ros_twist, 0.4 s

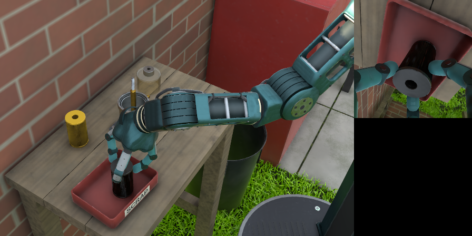R 646 144 908, 29 7 -95, -67 72 -15, 47, tips 0 -31 152, 28 16 152, -28 16 152. Camera 578 771 1676, -6 -72 -70, -100 3 5

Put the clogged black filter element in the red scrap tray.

twist: {linear: {x: 0.000, y: -0.002, z: 0.013}, angular: {x: 0.00, y: 0.00, z: 0.00}}
gripper: {position: 0.054}
thumb: {thumb_x: 0.000, thumb_y: -0.016, thumb_z: 0.001}
index: {index_x: 0.019, index_y: 0.011, index_z: 0.002}
middle: {middle_x: -0.017, middle_y: 0.010, middle_z: 0.002}
